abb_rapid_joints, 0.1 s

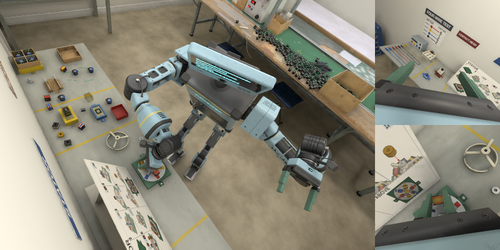R joints 127 8 -98 88 -112 101 122, 579 -56 81, 39 -38 -84, -69 -72 0, 25. L joints 50 73 41 133 66 -93 -132, 426 478 388, 93 17 -32, 25 -94 22, 110. Torso joints 334. Base. Camera 878 191 968, -57 -20 -79, -59 77 23
T_ROB_R: MoveAbsJ [127.2,8.3,-98.3,88.0,-112.4,100.8,121.7], vmax, fine, tool0;
T_ROB_R: g_MoveTo 24.9;
T_ROB_L: MoveAbsJ [50.2,73.2,41.0,133.1,65.5,-92.7,-132.3], vmax, fine, tool0;
T_ROB_L: g_MoveTo 110.0;
Set_torso [334.0];
Set_base [0.0,0.0,0.0];

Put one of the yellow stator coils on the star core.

T_ROB_R: MoveAbsJ [125.5,8.8,-99.5,87.0,-114.2,99.0,121.3], vmax, fine, tool0;
T_ROB_R: g_MoveTo 0.0;
Set_base [-0.1,-0.1,0.0];
